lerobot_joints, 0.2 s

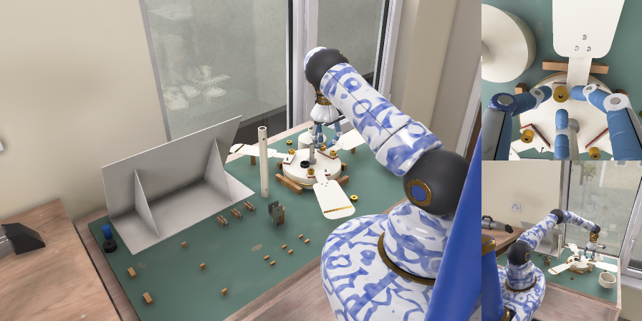R joints 5 66 -49 66 48 67 153, 580 -284 114, 0 0 -100, -90 44 0, 29, tips 0 -23 147, 19 11 146, -20 12 146. Torso joints 571. Base. Camera -174 554 733, 72 -47 -52, -58 -81 -8
{"j1.pos": 5.0, "j2.pos": 65.7, "j3.pos": -48.5, "j4.pos": 66.2, "j5.pos": 47.8, "j6.pos": 67.4, "j7.pos": 152.8, "grip.pos": 21, "thumb_x.pos": 0.0, "thumb_y.pos": -23.1, "thumb_z.pos": 146.8, "index_x.pos": 19.5, "index_y.pos": 10.7, "index_z.pos": 146.5, "middle_x.pos": -19.7, "middle_y.pos": 11.7, "middle_z.pos": 146.4, "t1.pos": 571.0, "forward.pos": 0.0, "left.pos": 0.0, "turn_left.pos": 0.0}

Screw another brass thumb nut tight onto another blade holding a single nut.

{"j1.pos": 3.4, "j2.pos": 61.7, "j3.pos": -48.3, "j4.pos": 72.6, "j5.pos": 46.4, "j6.pos": 65.4, "j7.pos": 145.7, "grip.pos": 21, "thumb_x.pos": 0.0, "thumb_y.pos": -23.0, "thumb_z.pos": 146.8, "index_x.pos": 19.5, "index_y.pos": 10.3, "index_z.pos": 146.1, "middle_x.pos": -19.7, "middle_y.pos": 11.5, "middle_z.pos": 146.3, "t1.pos": 571.0, "forward.pos": -0.1, "left.pos": -0.1, "turn_left.pos": 0.0}
